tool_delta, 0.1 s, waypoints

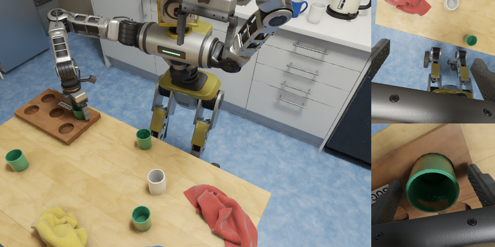R -433 835 866, 0 100 0, 72 0 -69, 88. L 44 368 610, -10 98 -18, -88 0 47, 110. Base. Camera 1691, 1 72 69, 100 -1 0

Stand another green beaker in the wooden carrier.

R500500481500500499500 B500500500
